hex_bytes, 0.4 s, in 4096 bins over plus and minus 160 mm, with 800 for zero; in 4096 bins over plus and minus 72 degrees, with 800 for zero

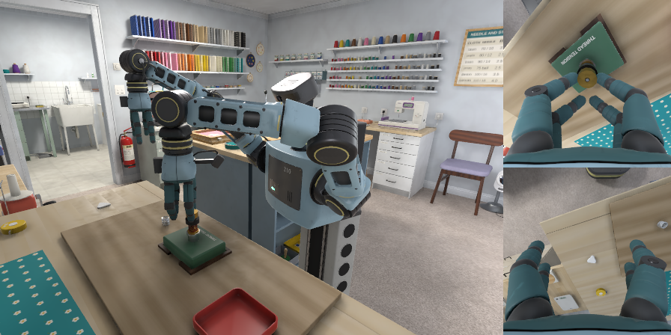R -344 175 864, 0 100 0, 46 0 -89, 112, tips 19 -66 131, 19 66 131, -19 66 131, -19 -66 131. L -146 274 536, 0 100 1, 12 1 -99, 21, tips 18 19 131, 19 -19 131, -19 -9 129, -19 11 129. Base. Camera 384, 0 31 95, 100 -1 0

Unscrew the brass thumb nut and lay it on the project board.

8018057FE80080080000080080080080080080080080080080080080083C8A87F8800800339F177FF7F38018008008008007FF7FD800800800800800800
